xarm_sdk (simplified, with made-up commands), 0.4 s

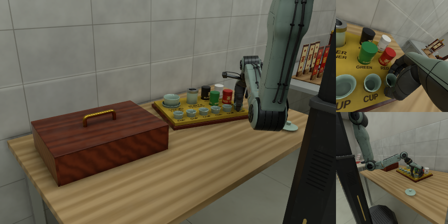R 410 -361 49, 2 -1 -100, 54 -84 2, 44, tips 19 24 149, 31 87 150, 8 87 150, -14 52 68. Base. Camera -281 771 555, 66 -64 -40, -69 -73 3
arm.set_servo_cartesian([409.7, -360.7, 49.4, 178.8, -0.8, 32.9])
arm.set_gripper_position(324)
arm.move_thumb(19.5, 23.7, 148.6)
arm.move_index(31.2, 86.9, 150.1)
arm.move_middle(8.5, 86.5, 149.9)
arm.move_ring(-13.7, 51.8, 68.1)
base.move(0.0, 0.0, 0.0)

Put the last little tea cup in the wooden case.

arm.set_servo_cartesian([409.6, -360.4, 69.5, 178.7, -0.8, 32.9])
arm.set_gripper_position(387)
arm.move_thumb(19.4, 20.3, 148.6)
arm.move_index(30.7, 90.8, 150.0)
arm.move_middle(8.5, 92.2, 149.9)
arm.move_ring(-13.6, 48.8, 78.6)
base.move(-0.1, 0.0, 0.0)
